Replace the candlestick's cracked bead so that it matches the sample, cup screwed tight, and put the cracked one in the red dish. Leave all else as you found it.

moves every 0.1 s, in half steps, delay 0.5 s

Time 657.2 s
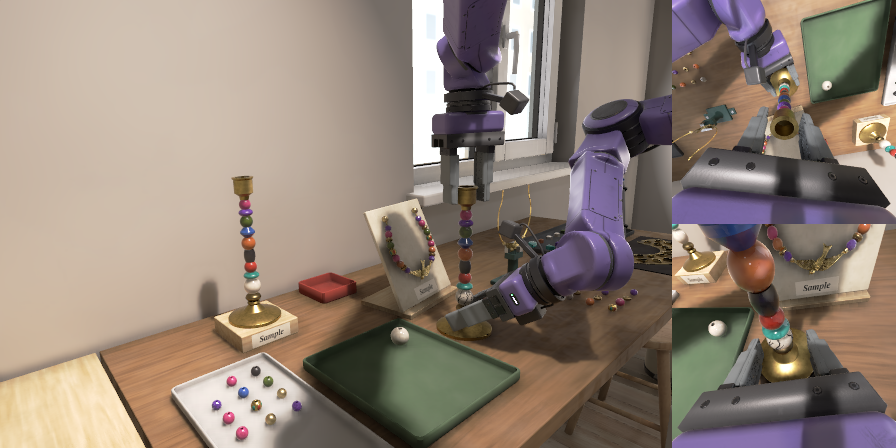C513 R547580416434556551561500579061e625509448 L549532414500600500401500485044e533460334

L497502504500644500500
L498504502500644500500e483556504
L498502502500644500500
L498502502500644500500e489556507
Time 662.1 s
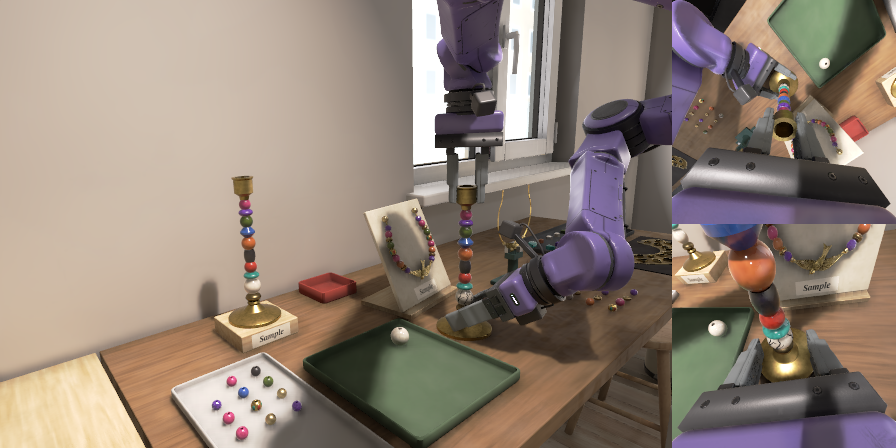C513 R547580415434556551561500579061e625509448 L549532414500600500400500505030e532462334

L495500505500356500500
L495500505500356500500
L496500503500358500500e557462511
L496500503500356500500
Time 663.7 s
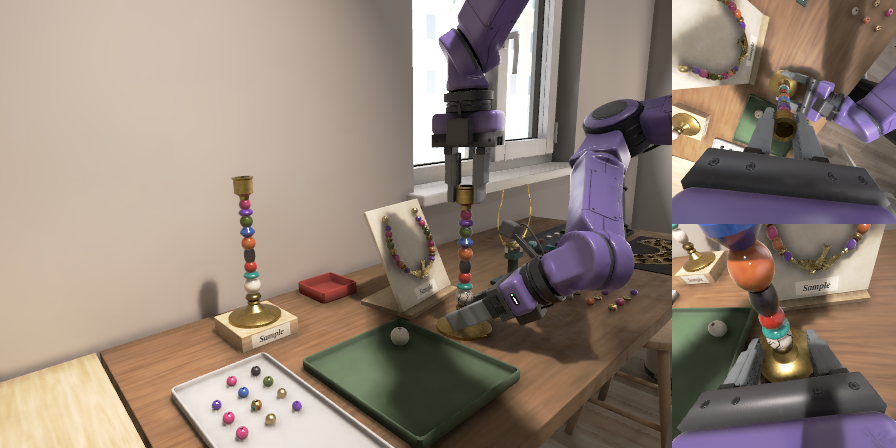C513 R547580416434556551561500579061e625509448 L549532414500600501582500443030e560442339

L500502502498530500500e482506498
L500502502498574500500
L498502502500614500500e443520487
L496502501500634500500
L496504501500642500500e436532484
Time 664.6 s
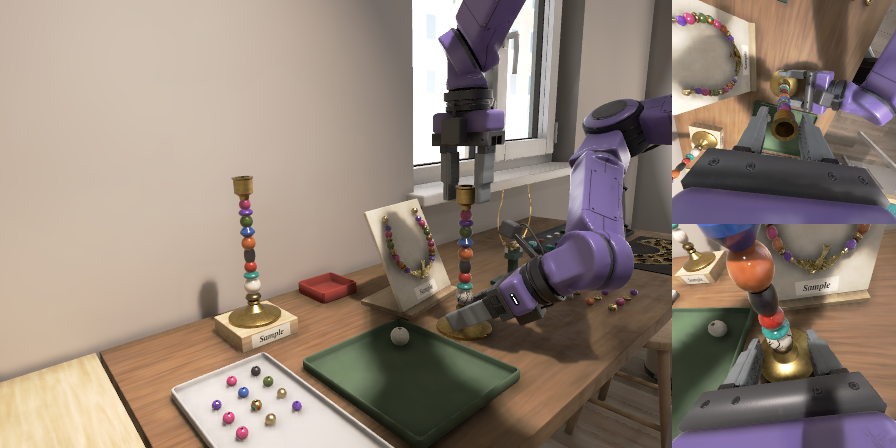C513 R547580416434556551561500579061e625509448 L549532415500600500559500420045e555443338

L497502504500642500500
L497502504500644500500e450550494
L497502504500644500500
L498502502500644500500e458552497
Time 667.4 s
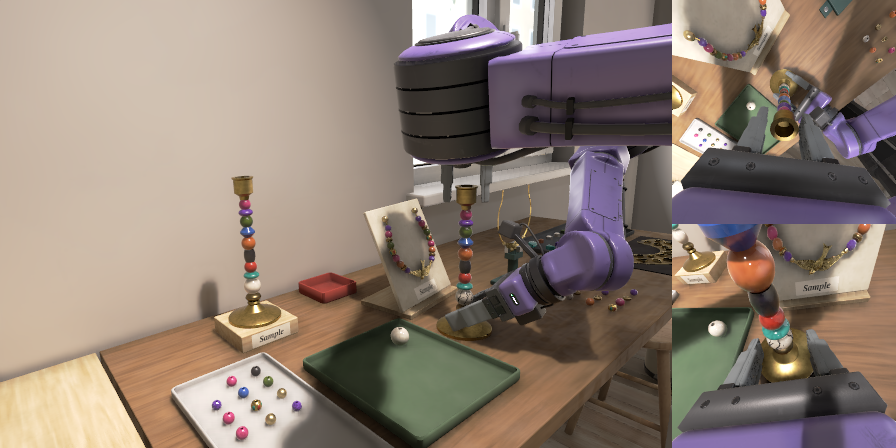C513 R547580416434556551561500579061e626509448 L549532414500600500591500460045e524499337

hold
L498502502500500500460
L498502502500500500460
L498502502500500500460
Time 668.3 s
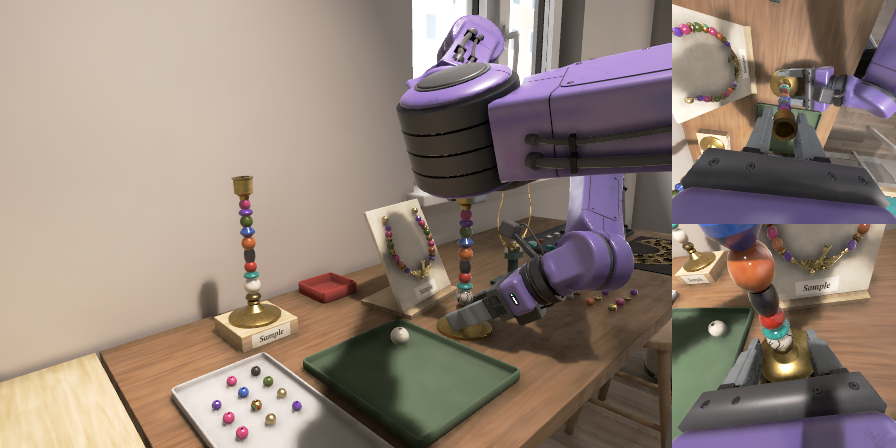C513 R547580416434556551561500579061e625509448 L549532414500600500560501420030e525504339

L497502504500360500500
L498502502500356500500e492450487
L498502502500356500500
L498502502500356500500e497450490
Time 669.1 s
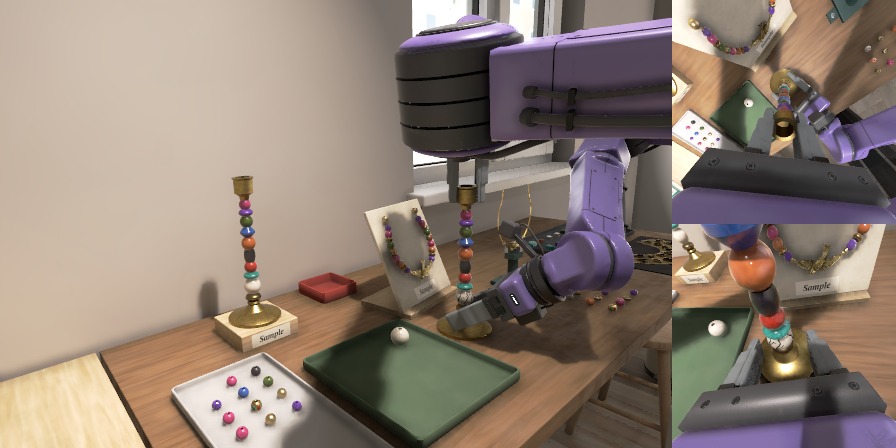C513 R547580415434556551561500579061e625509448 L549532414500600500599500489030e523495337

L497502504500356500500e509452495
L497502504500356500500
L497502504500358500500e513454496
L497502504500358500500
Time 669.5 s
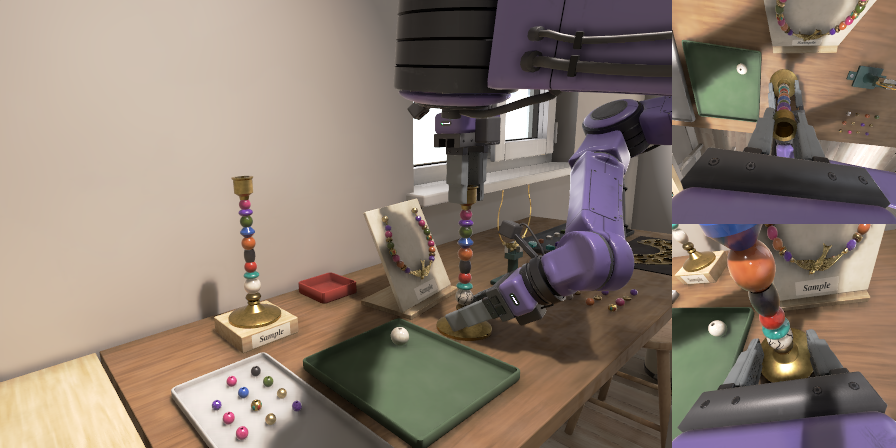C513 R547580416434556551561500579061e625509448 L549532414500600500575500566030e523486335

L497502504500356500500
L497502504500356500500e522448499
L497502504500356500500
L497502504500356500500e526454501
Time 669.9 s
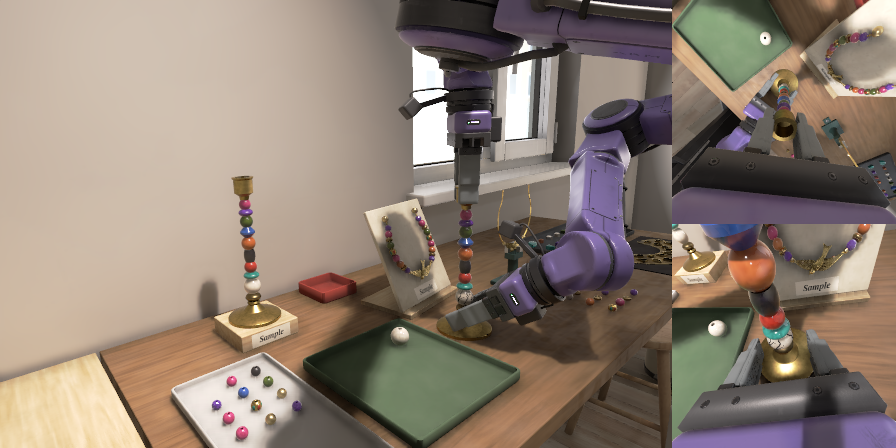C513 R547580415434556551561500579061e625509448 L549532414500600500492500600030e525476334

L497502504500356500500
L497502506500356500500
L497500506500356500500e538450505
L497500506500356500500
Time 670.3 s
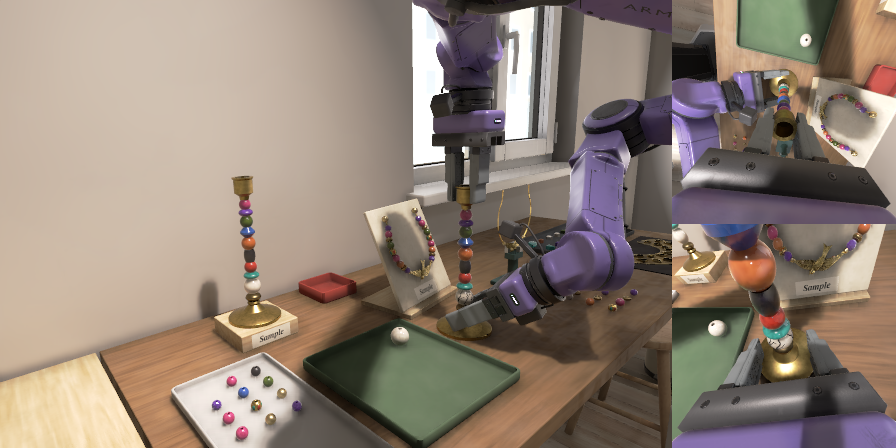C513 R547580415434556551561500579061e625509448 L549532414500600500428500570030e528469334

L497500506500356500500e542456505
L497500504500356500500
L497500504500358500500
L497500506500358500500e553460509
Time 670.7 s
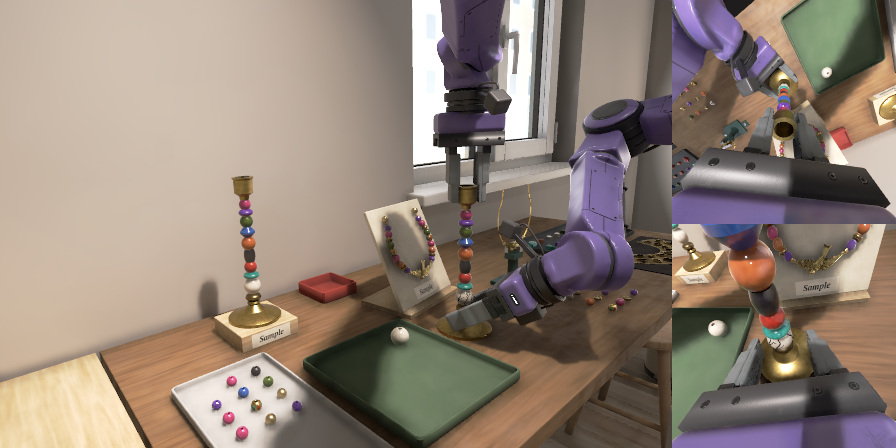C513 R547580415434556551561500579061e625509448 L549532414500600500400500495030e533461334

L496500503500356500500
L496500503500356500500
L496500503500356500500e561468514
L496500503500356500500
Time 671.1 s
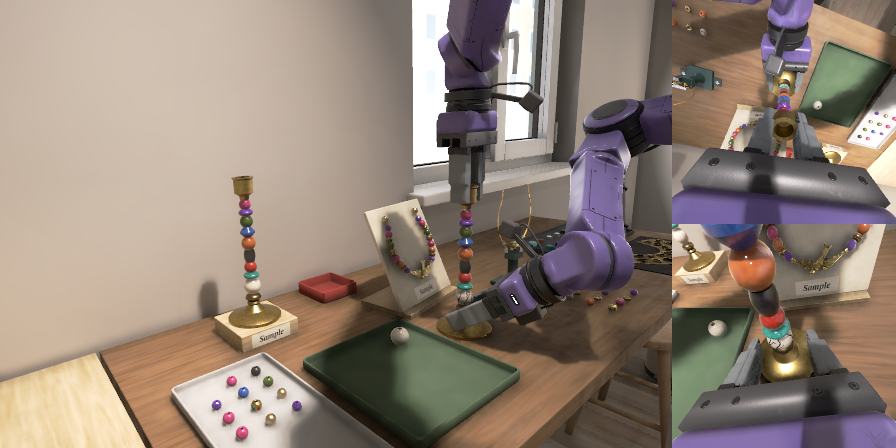C513 R547580415434556551561500579061e625509448 L549532414500600500436500423030e540453335

L496500503498368500500
L496500503498408502500
L496500503498452502500
hold
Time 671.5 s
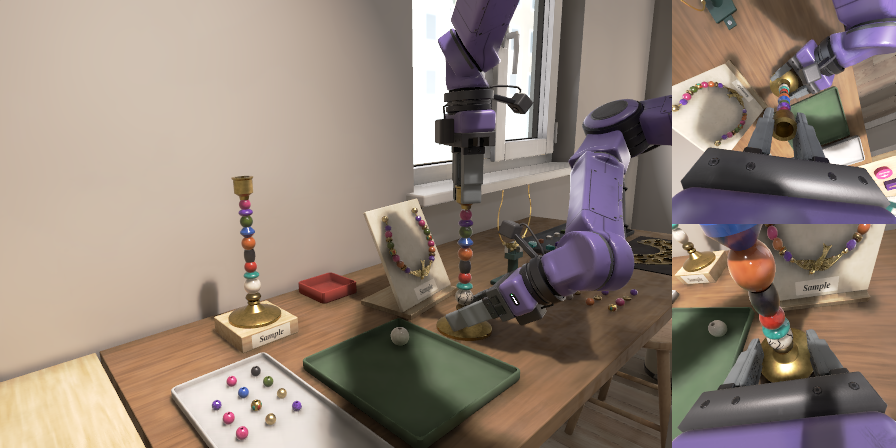C513 R547580416434556551561500579061e625509448 L549532414500600500513500401030e549446336

hold
hold
L496500503500500500514
hold
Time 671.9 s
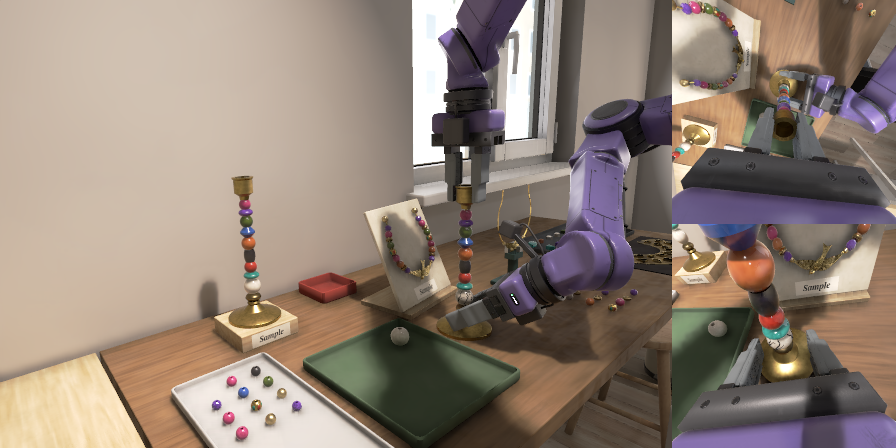C513 R547580416434556551561500579061e626509448 L549532414500600501580500439030e560442339

hold
hold
L500504502498512502500e490504499
L500504502498552502500
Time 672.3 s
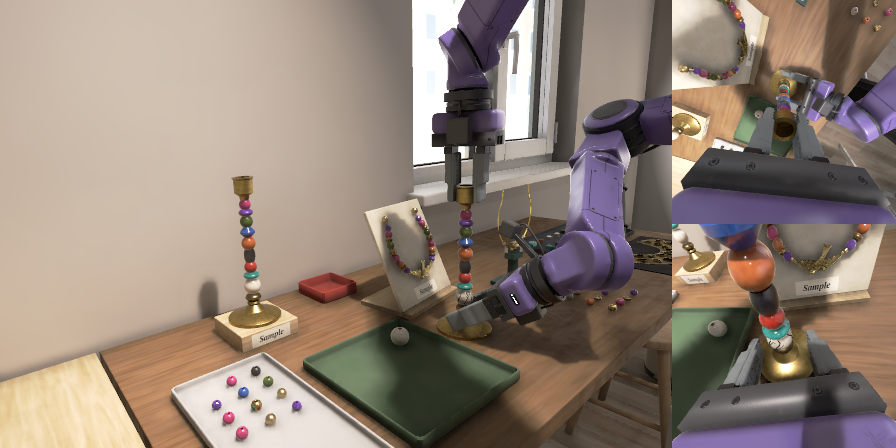C513 R547580416434556551561500579061e625509448 L549532414500600500582500443030e560442339

L498502502500596500500
L498502502500628500500e440522484
L496502501500640500500
L498502502500642500500
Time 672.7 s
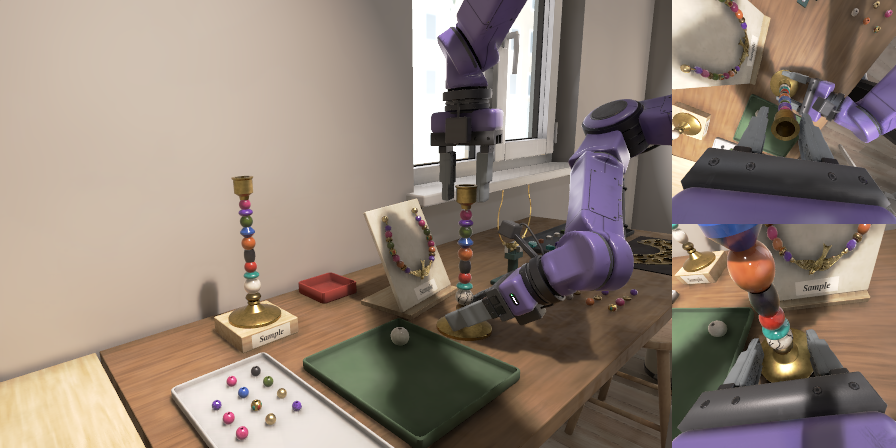C513 R547580416434556551561500579061e625509448 L549532414500600501582500443044e560442339

L498502502500644500500e439536488
L498502502500644500500
L498502502500644500500e443546491
L496502501498642500500
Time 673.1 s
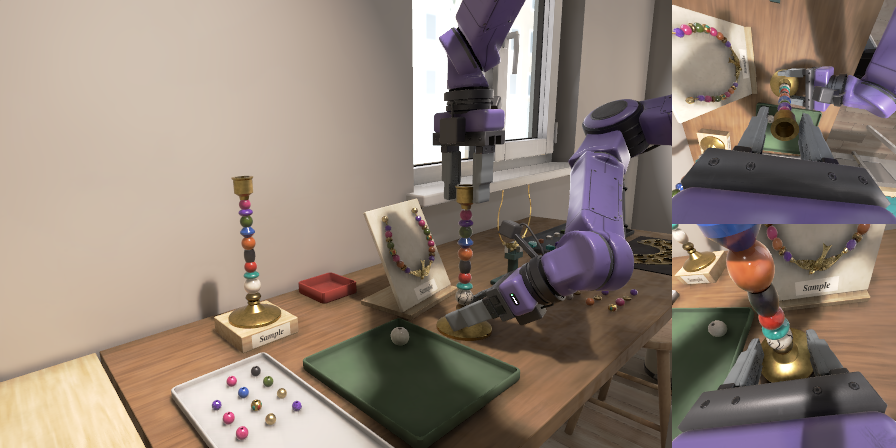C513 R547580416434556551561500579061e625509448 L549532414500600500551500414044e554444338

L497502504498642500500e450550494
L497502504500642500500
L497502504500644500500e456552494
L498502502500644500500
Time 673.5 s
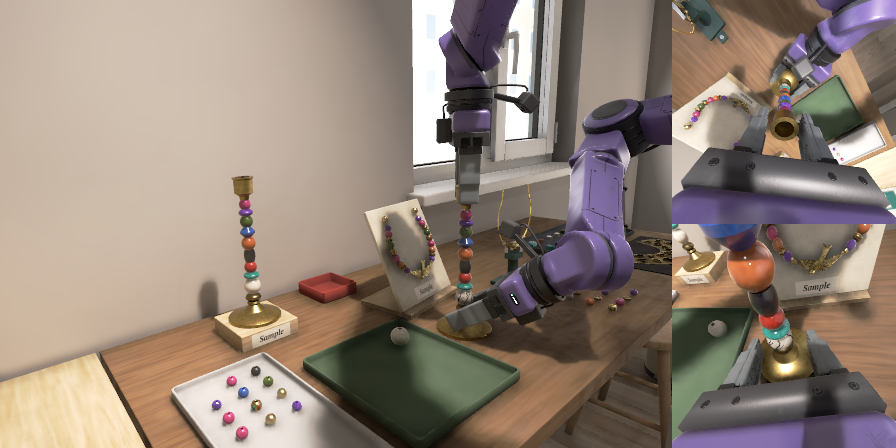C513 R547580416434556551561500579061e625509448 L549532414500600501472500404044e544449335

L498502502500644500500e464554497
L498502502500642500500
L498504502500642500500e471554502
L498504502500644500500
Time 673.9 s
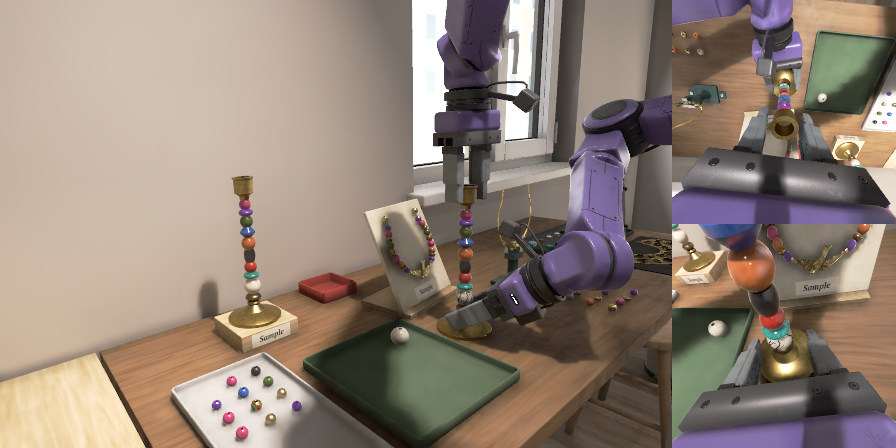C513 R547580416434556551561500579061e625509448 L549532414500600500411500455044e536457334

L498502502500644500500e477554503
L497502504500644500500
L497502504500644500500e483554504
L497504504500644500500
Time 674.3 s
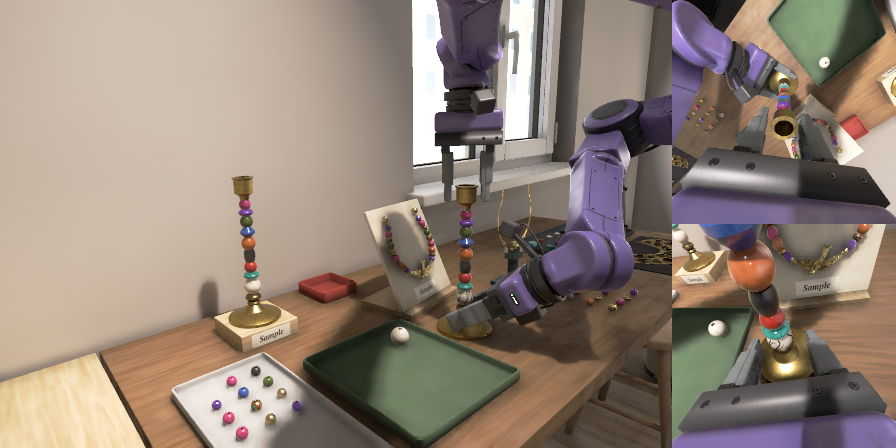C513 R547580416434556551561500579061e625509448 L549532414500600500410500545044e528467334

L498502502500642500500e487556504
L498502502500642500500
L498502502500642500500e493558509
L498502502500644500500
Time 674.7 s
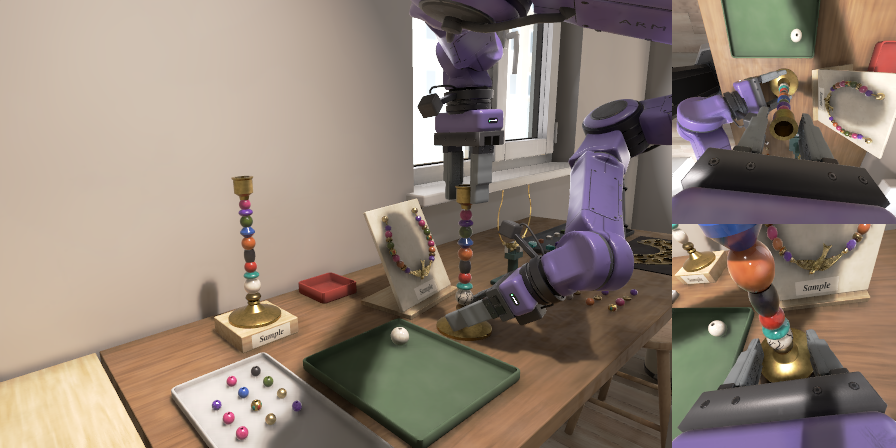C513 R547580416434556551561500579061e625509448 L549532414500600500462500593044e526474334

L498502502500644500500
L498502502500644500500e499552506
L498504502500644500500
Re500502500 L497504504500644500500e505558511
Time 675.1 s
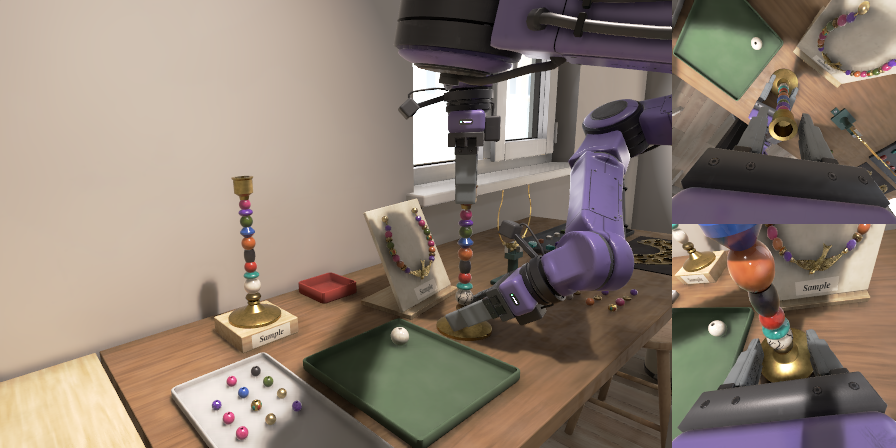C513 R547580416434556551561500579061e625509448 L549532414500600500542500591044e524483335

L497502504500644500500
L497502504500644500500e512556516
L498502502500632500500
L498502502500592500500
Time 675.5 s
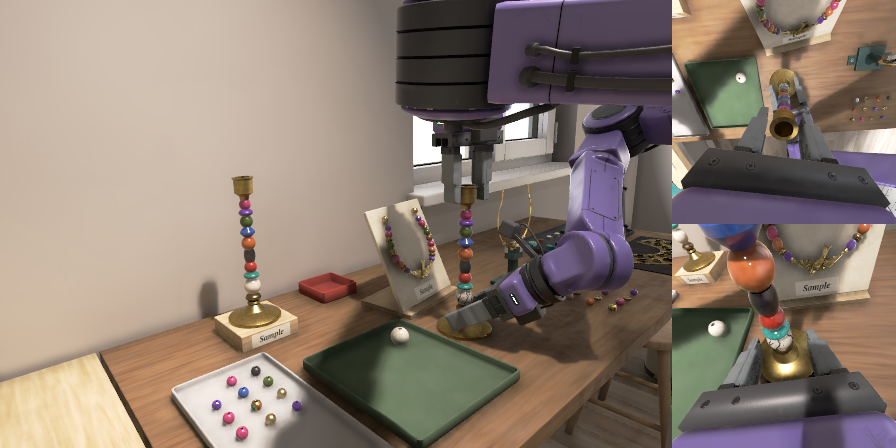C513 R547580416434556551561500579061e625509448 L549532414500600500595500530044e523491336

L498502502500548500500
hold
hold
hold
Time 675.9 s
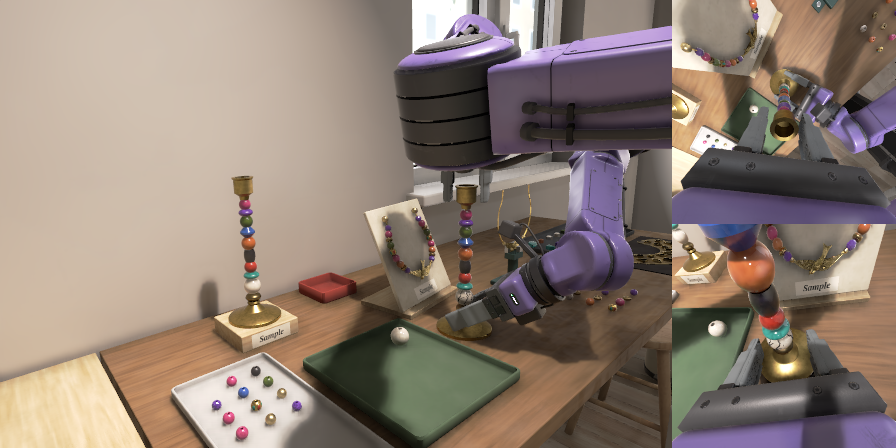C513 R547580416434556551561500579061e625509448 L549532414500600500587500450044e524500338

L497502504498500500460
L497502504498500500460
L498502502500500500460
hold
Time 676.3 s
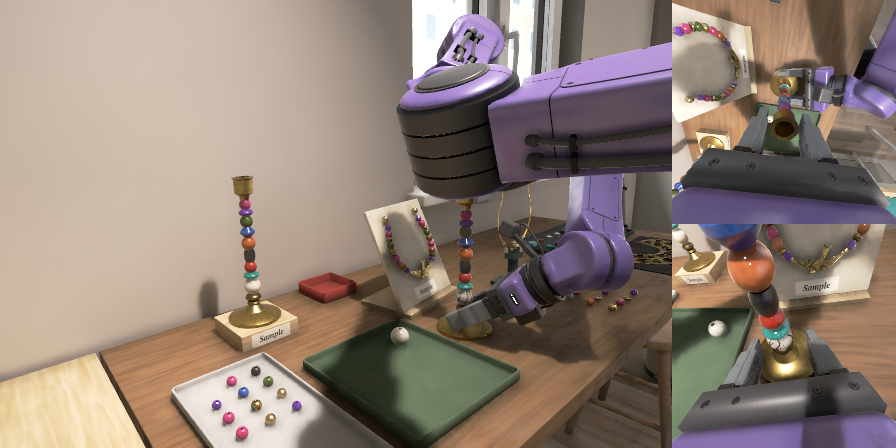C513 R547580416434556551561500579061e625509448 L549532414500600501560501420044e525504339

L497502504500490500500
L497502504500450500500e496486497
L497502504500406500500
L497502504500372500500e489456489
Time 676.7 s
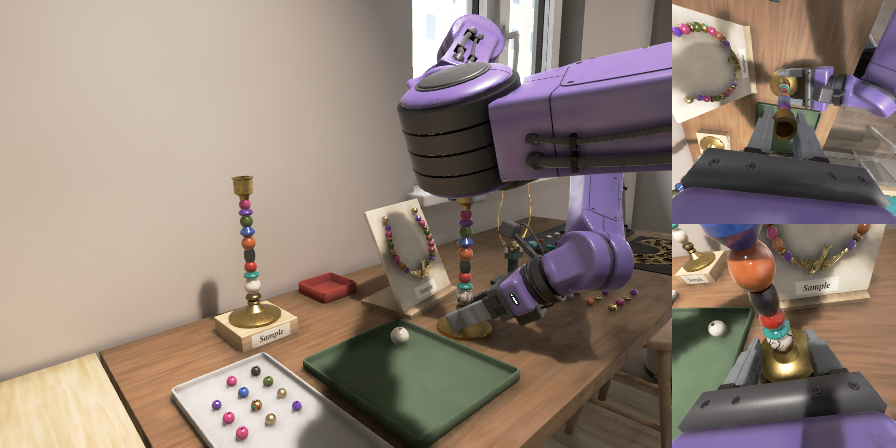C513 R547580416434556551561500579061e625509448 L549532414500600500560500420030e525504339

L497502504500360500500
L497502504500356500500e493448489
L497502504500356500500
L497502504498356500500e499448492
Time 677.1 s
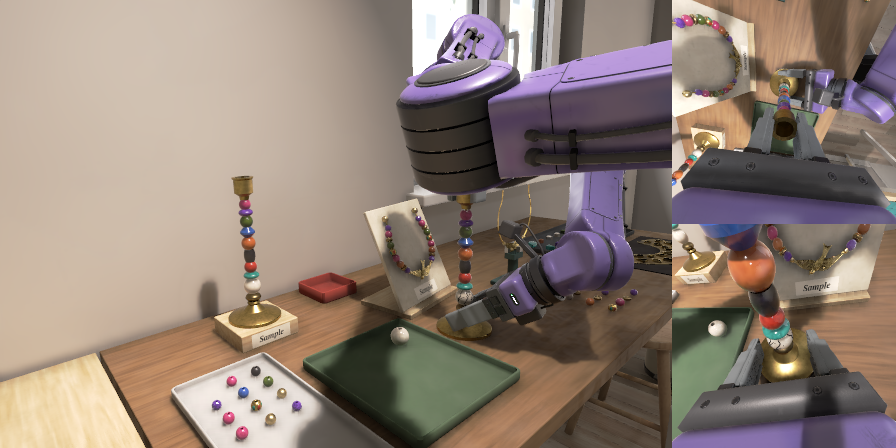C513 R547580416434556551561500579061e625509448 L549532414500600500570500429030e525503339

L497502504498356500500
L497502504498356500500e503448492
L497502504500356500500
L497502504500356500500e507452495
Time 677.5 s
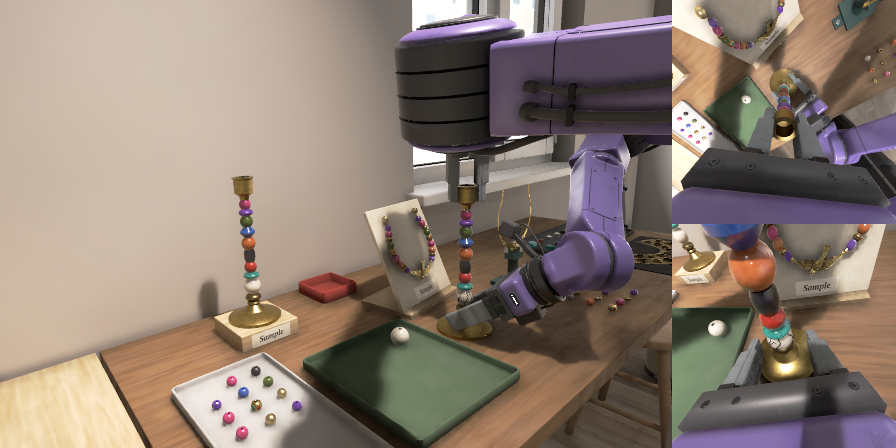C513 R547580415434556551561500579061e625509448 L549532414500600500600500500030e523495337

L497502504500356500500
L497502504498356500500e511452493
L497502504500358500500
L497502504500358500500e516450498
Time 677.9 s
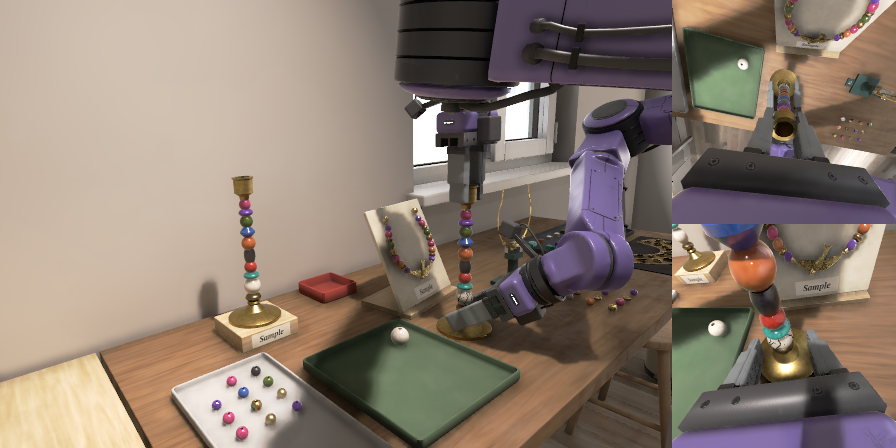C513 R547580415434556551561500579061e625509448 L549532414500600500568500573030e523486335

L497502504500356500500
L497502504500356500500e522450499
L497502504500356500500
L497502504498356500500e528452502
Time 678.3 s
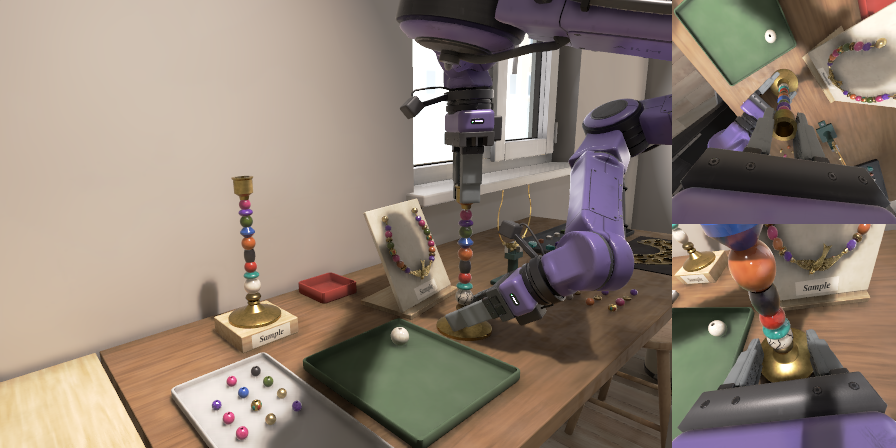C513 R547580415434556551561500579061e625509448 L549532414500600500492500600030e524478334

L497502504498356500500
L497502504498356500500e534452504
L497502504500356500500
L497502504500356500500e540454505
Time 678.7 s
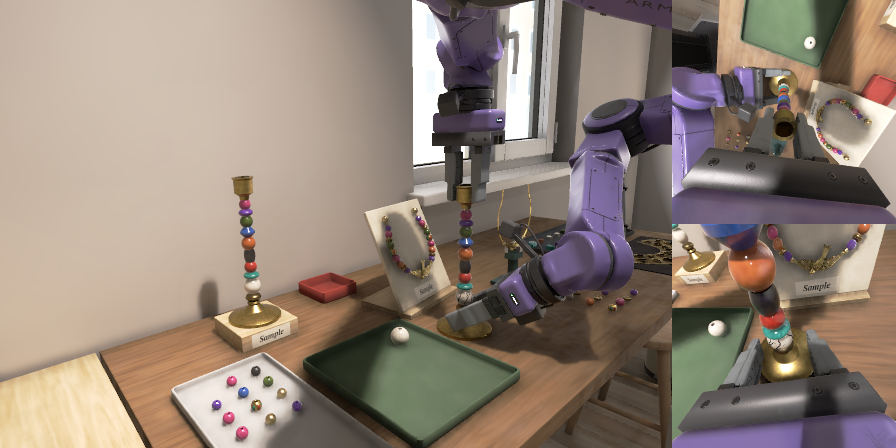C513 R547580415434556551561500579061e625509448 L549532414500600500416500554030e529467334

L497502504500358500500
L497502504500358500500e545456508
L497500504500356500500
L497500504500356500500e553458511
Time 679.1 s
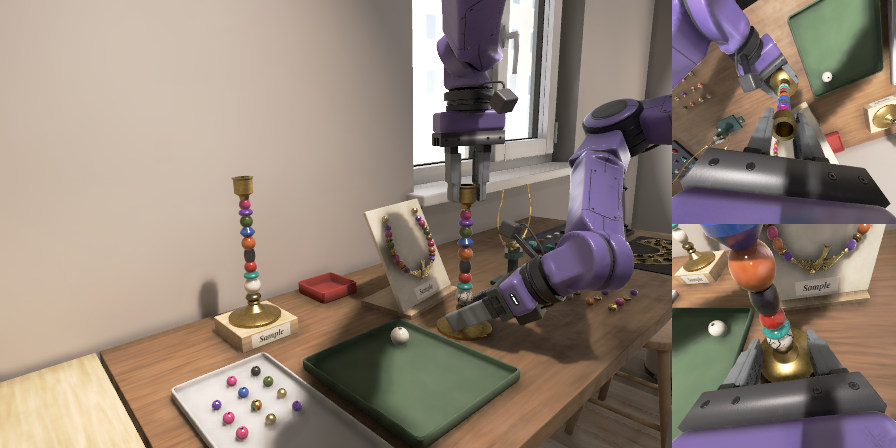C513 R547580416434556551561500579061e625509448 L549532414500600500401500484030e533461334

L497498504500356500500
L497496504500356500500
L497496504500356500500e561468512
L496496503500356500500
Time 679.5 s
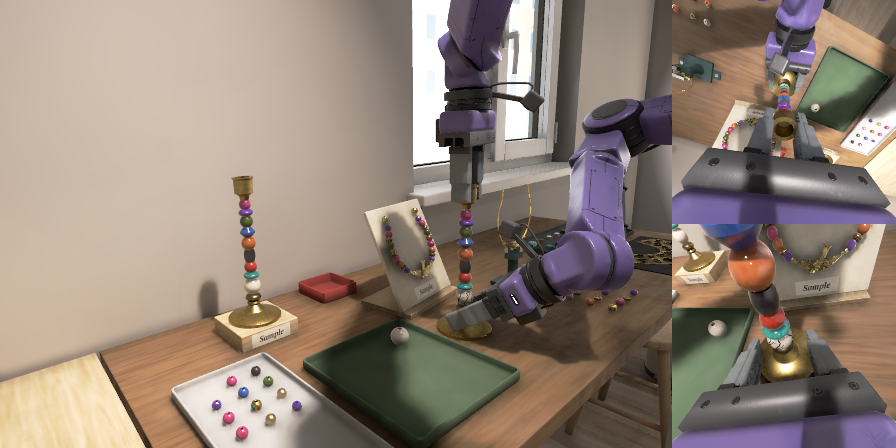C513 R547580416434556551561500579061e625509448 L549532414500600500444500417030e540453335

L496498503500368500500
L496500503500408500500
L497500504500452500500
hold
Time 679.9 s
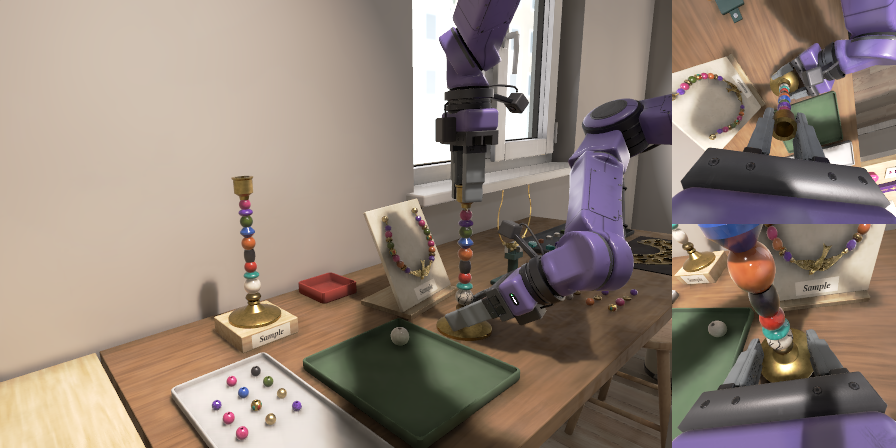C513 R547580416434556551561500579061e625509448 L549531414500600500533500406030e552444337

hold
hold
R502518502497500496495 L498486502
L494470499
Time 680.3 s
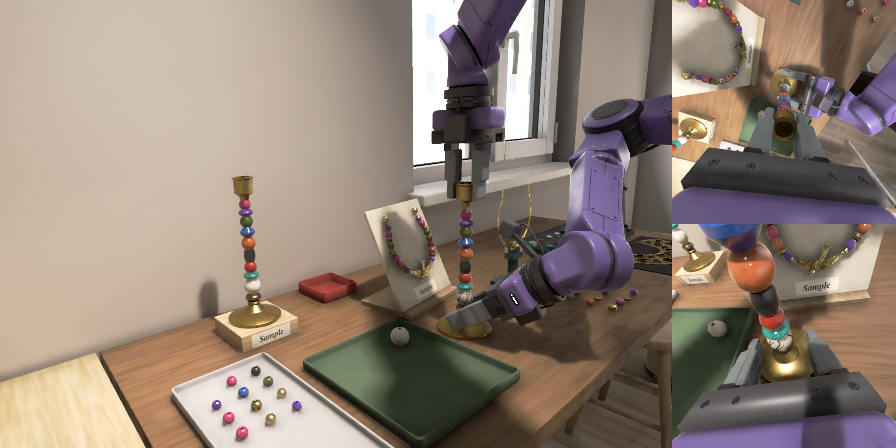C513 R547580416434556551561500579061e625509448 L549531414500600500580500440030e559442339

L476450487
R506518499 L450442469e477482457
R522508487497500494500 L420456449e463484445
R540496471495500491500 L400476434e451490439
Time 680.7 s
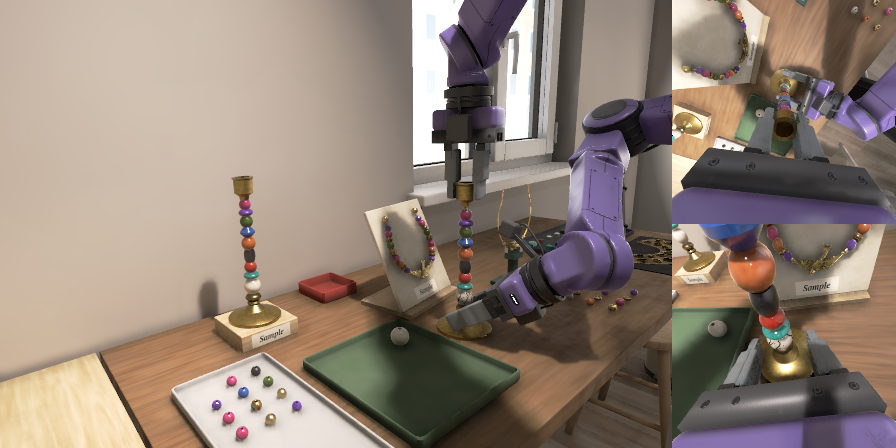C513 R547580416434555551561500579057e625509448 L549530414500600500582500442030e560441339

R562476456493502489500 L389496425
R571450447493502489500e515494512 L387500423
R565418450493500489500e516478514 L387500421
R547396464493500489500e518460518 L390500419
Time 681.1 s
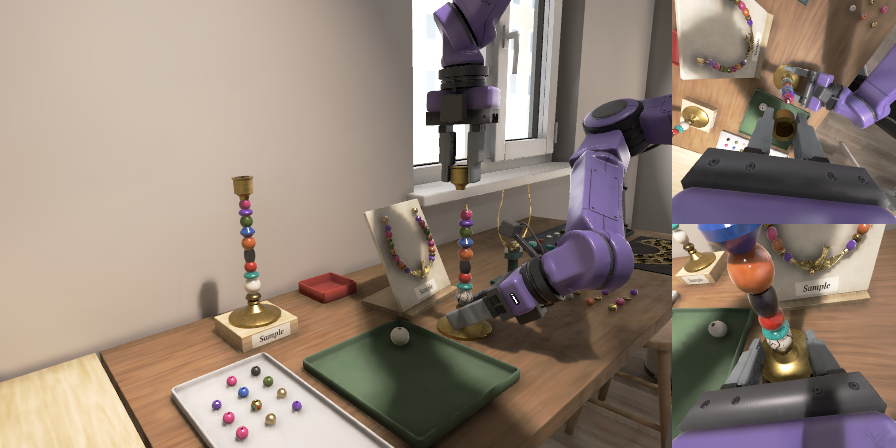C513 R547580415434556551561501579057e625509448 L545523412500600500582501442030e559439335

R520380484493500491500e518442518 L387500421
R500374500493500491500e518432516 L387502423
R491372507493500491500e520430515 L389502425e472510468
R486372512493500491500e521430511 L396502428e461516457
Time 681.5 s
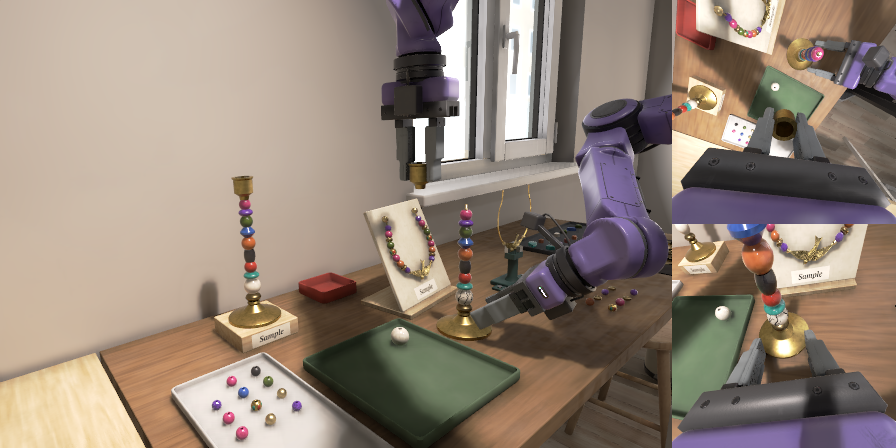C513 R557575408438561549562500579056e627508449 L526521400500600500582500442030e551438325

R475388521493500491500e519444509 L417500441e464516463
R459410533e519460509 L437500454
R446444541e510484503 L463500473
R444472545e506498503
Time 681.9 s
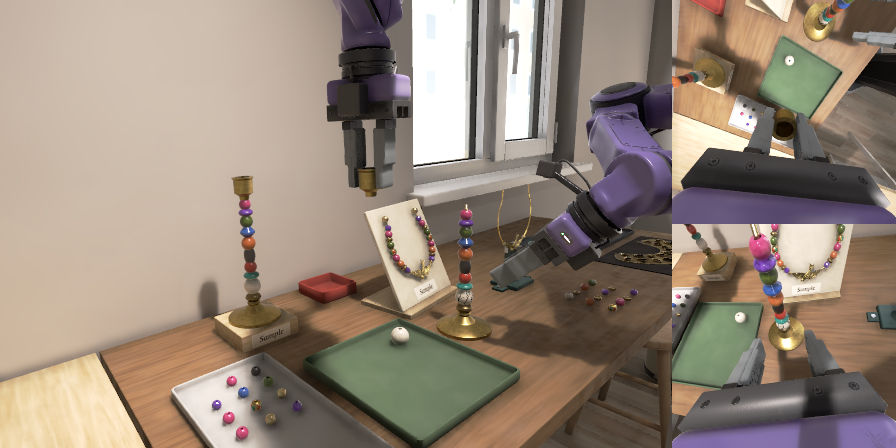C513 R561556406441566546561500579056e630501452 L508521387500600500581500442030e544439316

R452492540e502508502
R464500532e498512500
R480500518500500500500
hold
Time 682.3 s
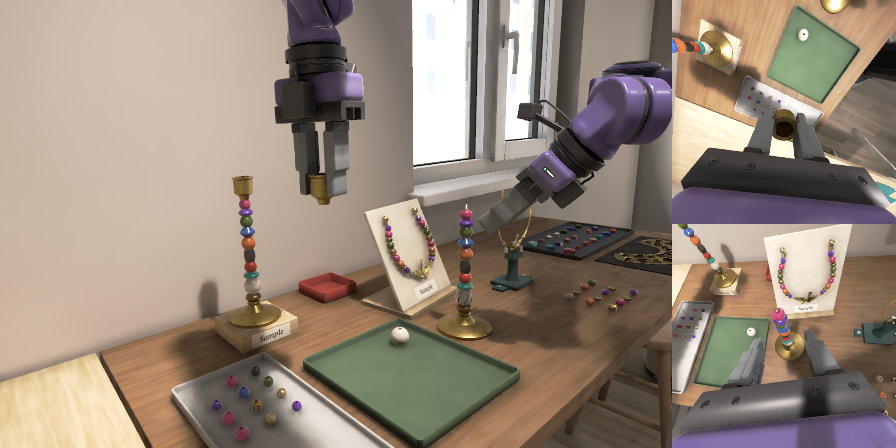C513 R556538409444570544561500579056e634491454 L494521377500600500582500442030e538442310

hold
L500500500
hold
hold
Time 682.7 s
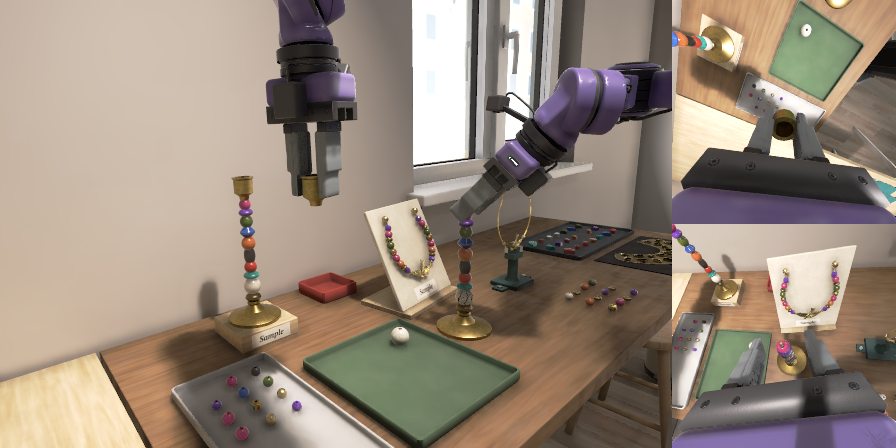C513 R548536416444571544561500579056e634491454 L493521376500600500582500442030e537443309

hold
R500500500
L502498498
hold
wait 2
